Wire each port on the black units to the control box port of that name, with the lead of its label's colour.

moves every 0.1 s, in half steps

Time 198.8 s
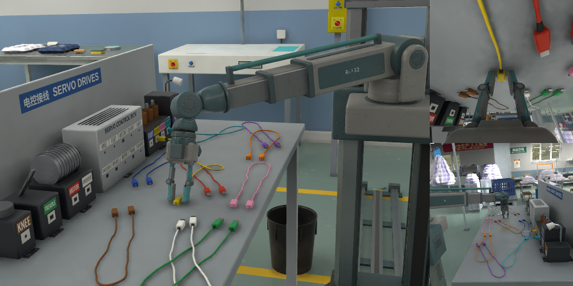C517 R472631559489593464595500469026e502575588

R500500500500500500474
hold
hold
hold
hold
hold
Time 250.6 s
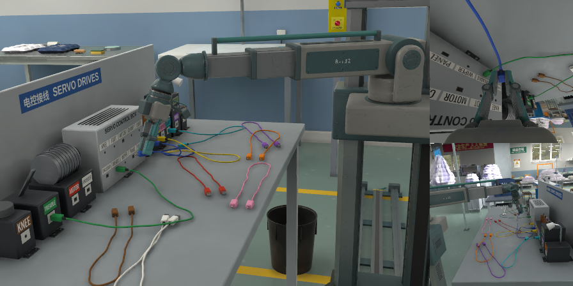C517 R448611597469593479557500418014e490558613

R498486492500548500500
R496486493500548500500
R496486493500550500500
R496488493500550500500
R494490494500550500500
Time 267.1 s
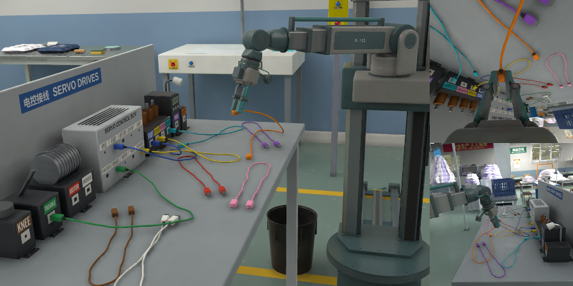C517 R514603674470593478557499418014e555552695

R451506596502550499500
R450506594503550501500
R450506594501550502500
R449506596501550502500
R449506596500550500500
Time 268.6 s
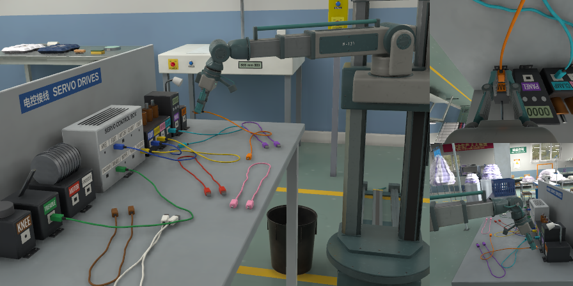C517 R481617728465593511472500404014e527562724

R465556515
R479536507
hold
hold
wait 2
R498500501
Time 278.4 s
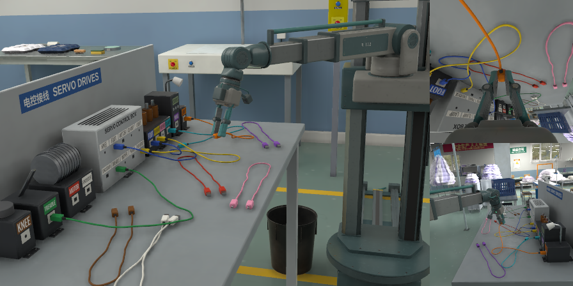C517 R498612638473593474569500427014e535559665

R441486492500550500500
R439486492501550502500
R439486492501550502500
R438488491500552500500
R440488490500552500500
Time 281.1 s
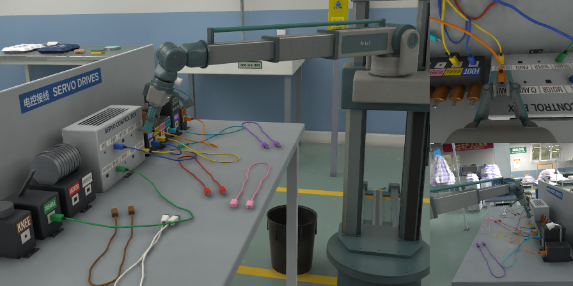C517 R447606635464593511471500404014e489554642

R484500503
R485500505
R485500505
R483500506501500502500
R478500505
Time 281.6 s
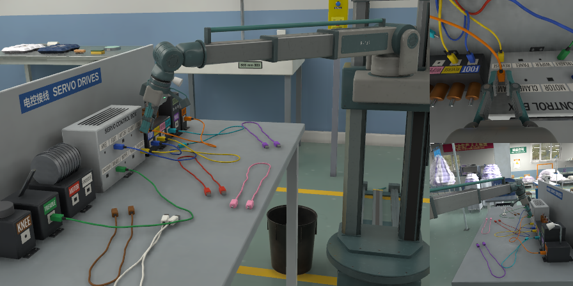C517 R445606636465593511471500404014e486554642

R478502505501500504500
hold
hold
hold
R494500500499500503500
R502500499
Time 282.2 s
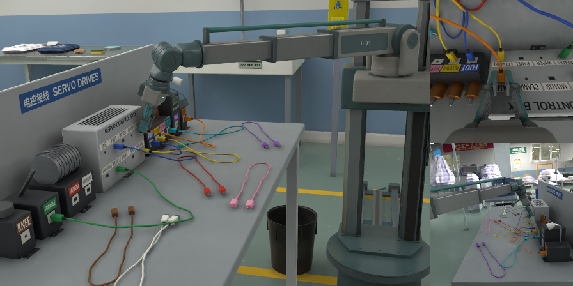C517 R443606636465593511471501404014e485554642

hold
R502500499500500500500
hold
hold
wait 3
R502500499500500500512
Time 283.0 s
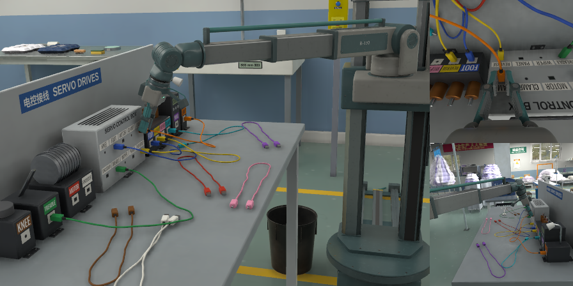C517 R443606636464593511471500404014e486554642

hold
hold
hold
hold
hold
R514478498
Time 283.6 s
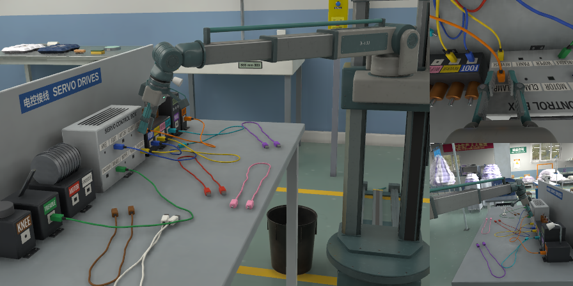C517 R444606636464593511471500404026e486554642

R535458497500498500500
R569450505500490500500
R598460517500478500500
R605480525500466500500
R600496529500456500500
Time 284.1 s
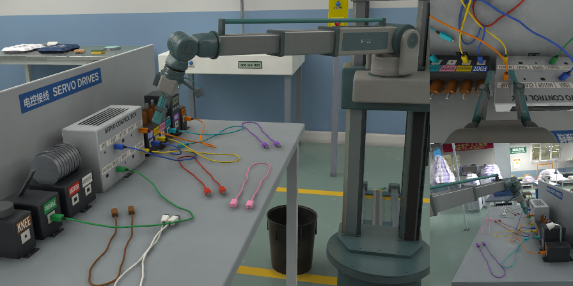C517 R457599638463593508480500402026e499548646

R585508529500452500500
R574514528500450500500
R568516528500448500500
R566516527500448500500
R566516527500448500500
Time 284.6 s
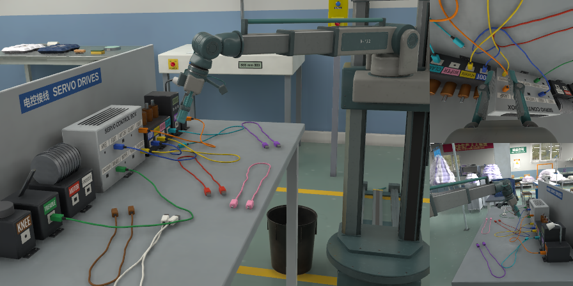C517 R472601643463593495515500401026e515550659

R566516527500450500500
R564514528500450500500
R563514526499448498500
R565514525499448498500
R565516525500448500500
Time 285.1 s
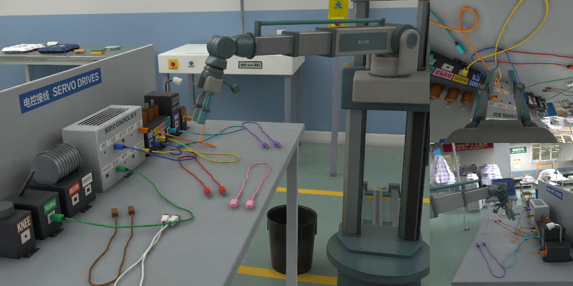C517 R484604648467593483545500411026e526553670

R565516525500448500500
R563516526500448500500
R563516526500448500500
R563516526500450500500
R565516525500450500500
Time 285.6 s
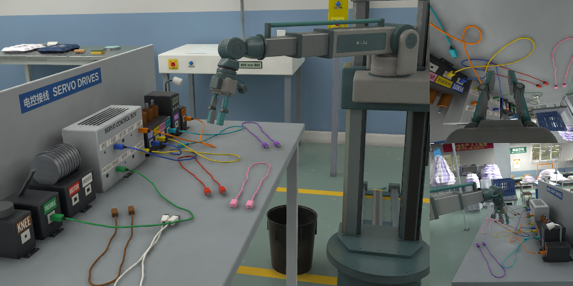C517 R497607653474593472574500433026e535555681

R563514526499448498500
R563514526499448498500
R563514526500448500500
R563516526500448500500
R563516526500448500500
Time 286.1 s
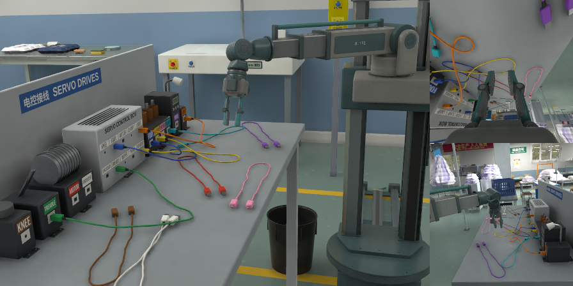C517 R510610658486593465593500462026e541558689

R563516526500448500500
R565516525500448500500
R567518527500450500500
R572522527500450500500
R577528530500456500500
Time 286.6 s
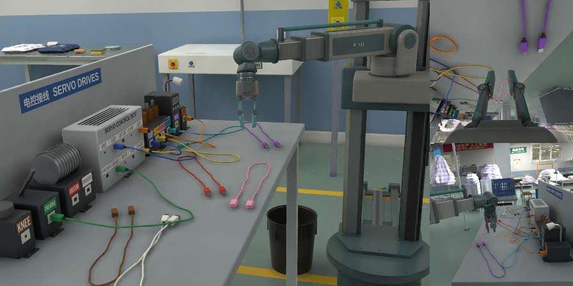C517 R524614664500593462600500501026e547561695

R579534529502462499500
R564542523502474499500
R543546516501484497500
R521536508
hold
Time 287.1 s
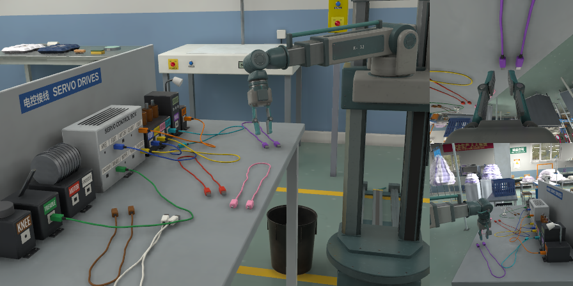C517 R536622668507593463598500519026e555567698

R503508501500500500500
hold
hold
hold
R503520501
R503538501500502500500
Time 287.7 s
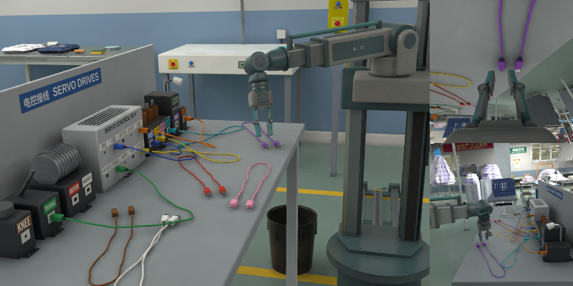C517 R536623668507593463598500519026e555569698

R503548501
R500544500
R500528500
hold
hold
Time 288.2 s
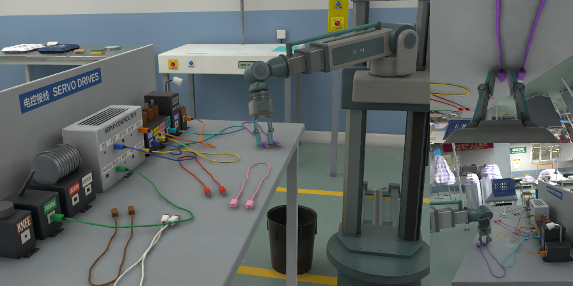C517 R536631668507593463598500518026e555575698

R500502500500500500474
hold
hold
hold
hold
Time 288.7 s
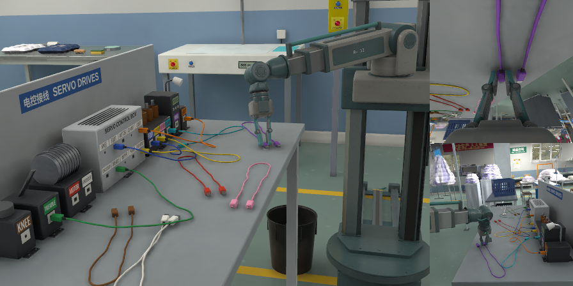C517 R536631668507593463598500518014e555575698

hold
hold
hold
R500478500
R497458503500502500500
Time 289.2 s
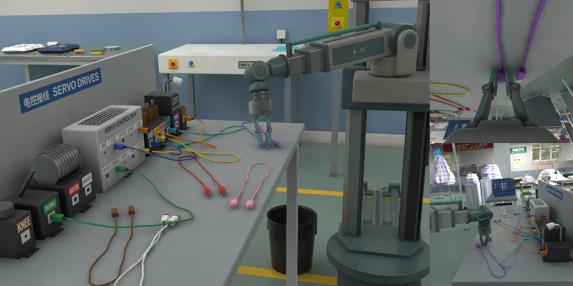C517 R536630668507593463598500518014e555574698

R485436511500512500500
R469430522500524500500
R460442532500536500500
R454460534500542500500
R454478534500546500500
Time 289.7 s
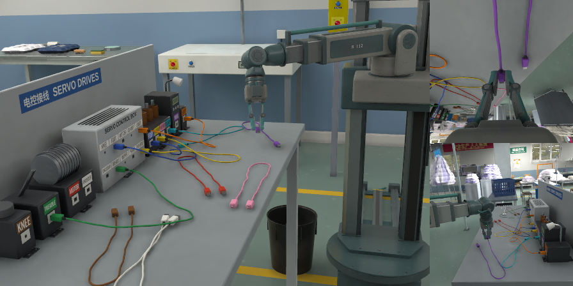C517 R530618673500593463600500499014e554565702

R456488533500548500500
R457494531500548500500
R459496530501550502500
R459498530501550502500
R459498530501550502500
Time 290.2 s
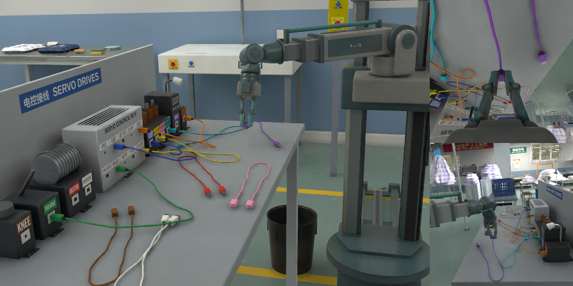C517 R522617680487593465594500465014e553563707

R459500530500548500500
R461500529500548500500
R459500530500548500500
R461500529500550500500
R459500530500550500500
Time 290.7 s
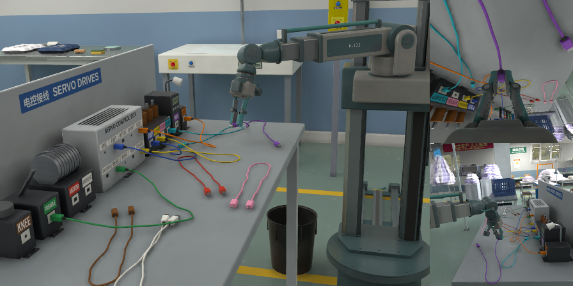C517 R514617686476593471577500436014e551563709

R459500528501550502500
R459500528501548502500
R459500528500548500500
R459500528500548500500
R459498528500548500500
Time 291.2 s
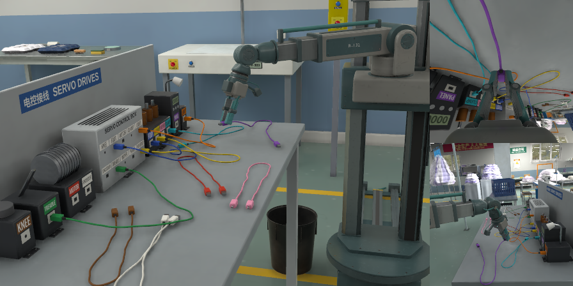C517 R505617691468593481551500414014e548563709

R459498528500548500500
R459498528501550502500
R459500528500550500500
R459500528500550500500
R459500528500548500500
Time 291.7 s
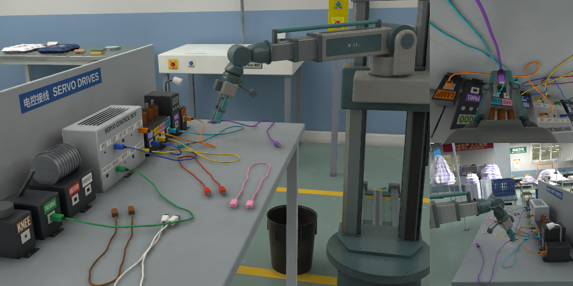C517 R497617697463593492519500402014e543563708

R457500529502548499500
R457502529502548499500
R453502530500550500500
R447506532501548502500
R438510537501546502500
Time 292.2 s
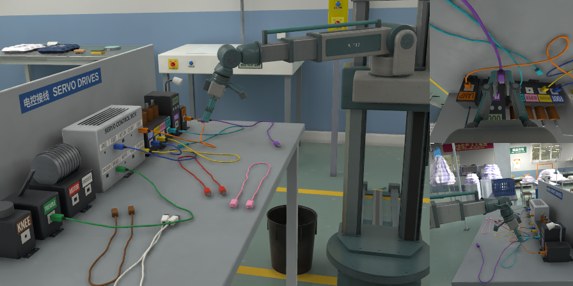C517 R488617703463593505486500401014e534564707

R430518537500536500500
R426524537500526500500
R432528530
R446526522
R466518513
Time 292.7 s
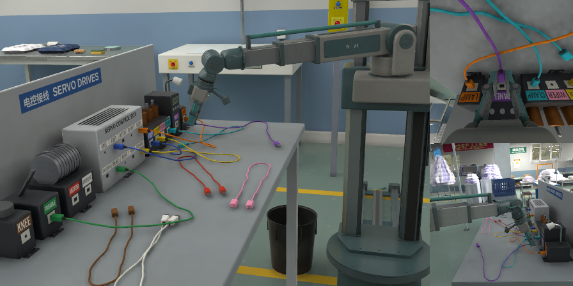C517 R475622709464593511472500404014e520568709

R483510506500502500500
R494504502
hold
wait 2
R494500502
R490500503
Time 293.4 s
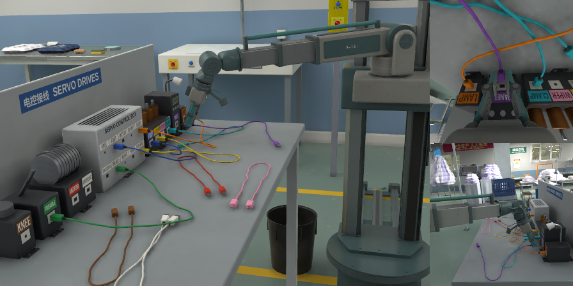C517 R473623710464593511471500404014e518569709

R487500504
R486498502
R484498503
R484498503
R485500505
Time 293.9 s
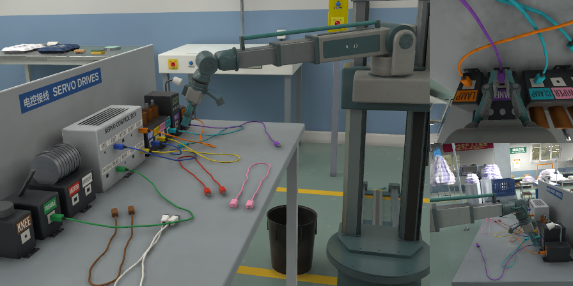C517 R470623711464593511471500404014e515569710

R485500505
R485500505
R484500503
R485500505
R485500505
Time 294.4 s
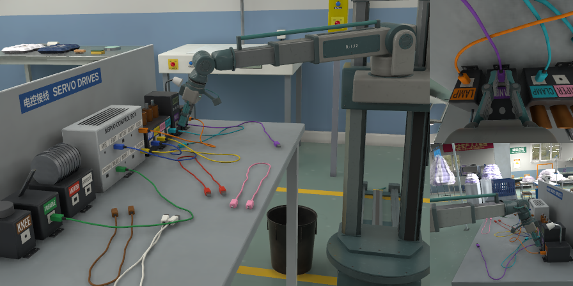C517 R467623712464593511471500404014e512568710

R483500506501500502500
R481502506
R478502505501500504500
hold
hold
R494500502
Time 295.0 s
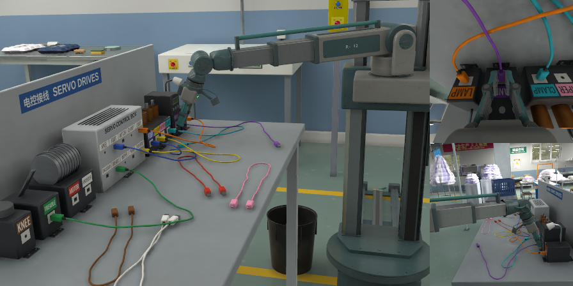C517 R466623712464593511471500404014e511569711

R502500499501500502500
hold
R502500499500500500500
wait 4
R502500499500500500512
hold
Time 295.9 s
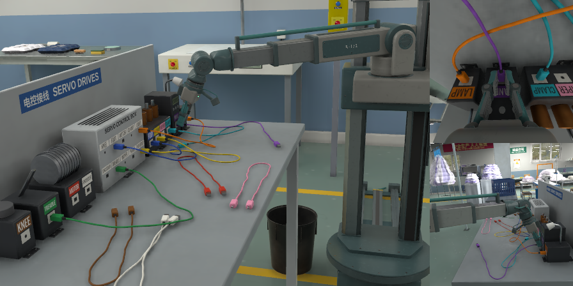C517 R466623712464593511471500404014e511569711

hold
hold
hold
hold
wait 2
R513478496
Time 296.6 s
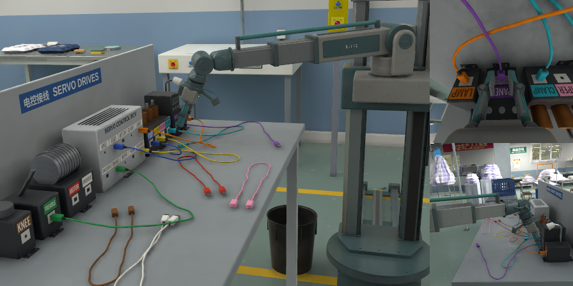C517 R466623712464593511471500404026e511569710

R532458490500498500500
R562446476500488500500
R585448464500476500500
R590464458500464500500
R584478460500456500500
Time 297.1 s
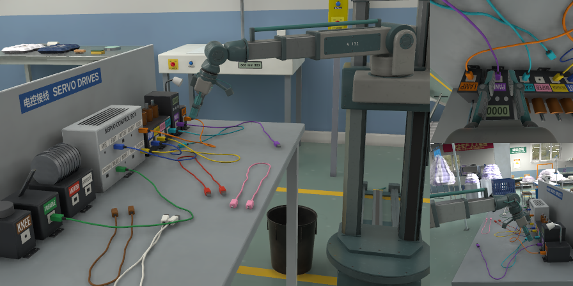C517 R480614706463593506484500401026e523561708

R571492466500452500500
R564500469500450500500
R560502470500450500500
R558504471499450498500
R556504471499450498500
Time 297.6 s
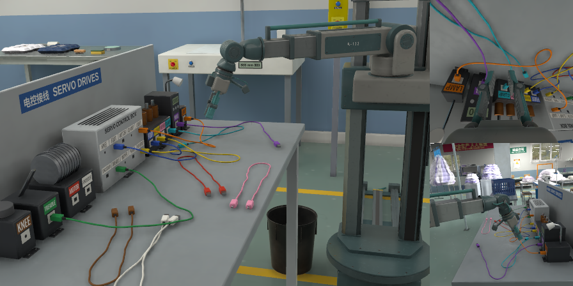C517 R492613700463593494518500402026e537560709

R556504471500450500500
R556504471500448500500
R556502471500448500500
R556502471500448500500
R554502472500450500500
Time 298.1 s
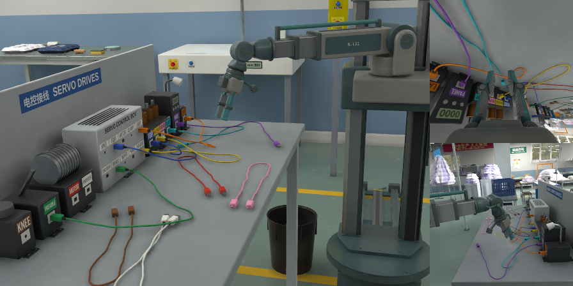C517 R503614694468593481552501414026e545561711

R556504471499450498500
R554504472499450498500
R553504470499448498500
R553502470498448501500
R555502470498448501500
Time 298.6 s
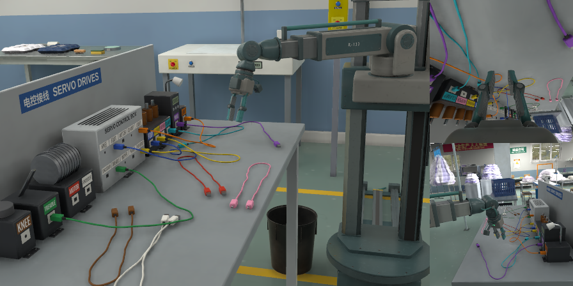C517 R514615688477593471578500438026e551562711

R556502471500450500500
R556504471500450500500
R553504470500450500500
R553504470500450500500
R553502470500450500500
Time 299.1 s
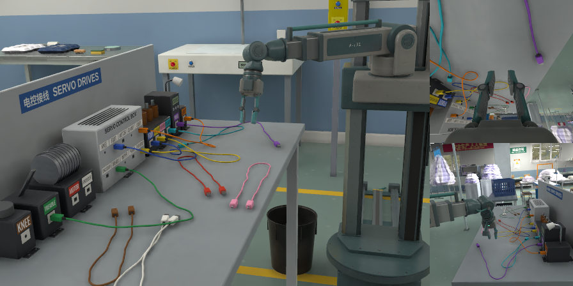C517 R525615682488593465595501468026e556562709

R555502470499448498500
R555504470499448498500
R557506469499450498500
R560508466500452500500
R568514463500456500500
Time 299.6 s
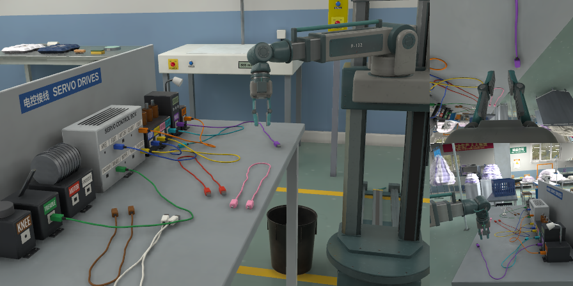C517 R537616675501593463600500502026e559563706

R570520463500462500500
R559532468500472500500
R539538479500482500500
R522532489
hold
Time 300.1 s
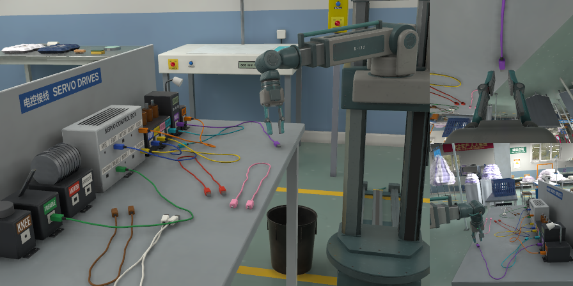C517 R546623670507593464598500518026e565567701

hold
hold
hold
R500520500
R500538500
R500548500
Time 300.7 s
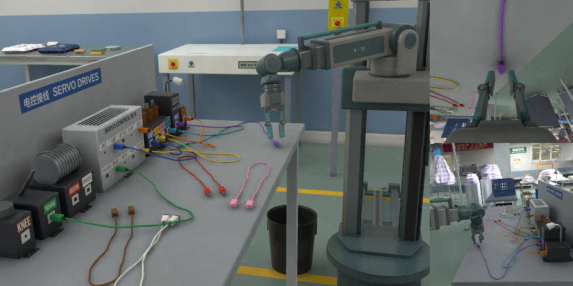C517 R546626670507593463598500519026e565570701

R500542500
R500528500
hold
hold
R500500500500500500474
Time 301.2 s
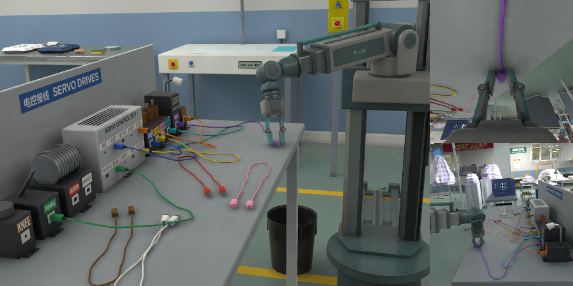C517 R546631670507593463598500519026e565575701

hold
hold
hold
hold
hold
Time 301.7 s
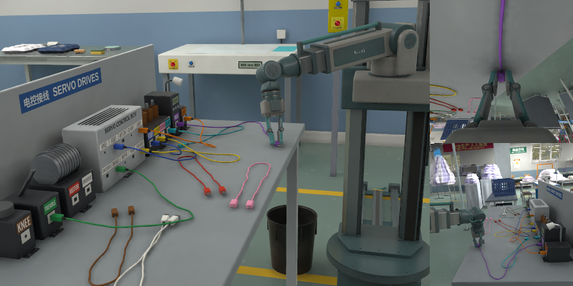C517 R546631670507593463598500519014e565574701

hold
hold
R499478498
R495454497500502500500
R477430487500508500500
R453420473499516498500
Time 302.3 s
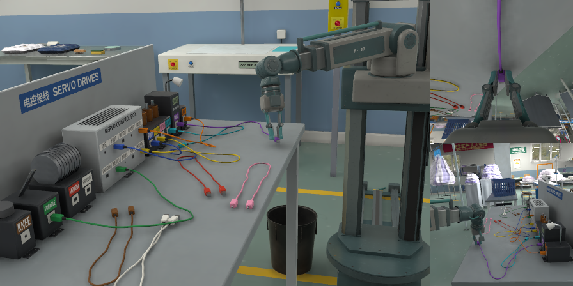C517 R545625670506593463598500517014e565570700

R428428458499528498500
R413444451500540500500
R413464451500548500500
R418476453498550501500
R423484456498550501500
